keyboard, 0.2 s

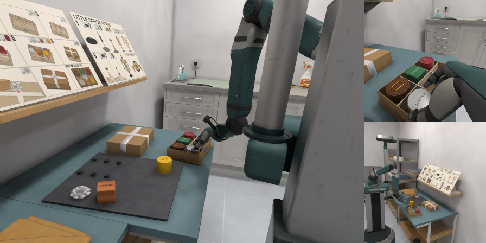R 76 376 868, -64 77 10, 15 0 99, 37, tips 15 11 125, 15 83 126, 6 44 74. Base. Camera 439, 2 30 95, 100 -6 0

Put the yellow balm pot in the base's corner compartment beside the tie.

> a7 r8 s8 q1 x1
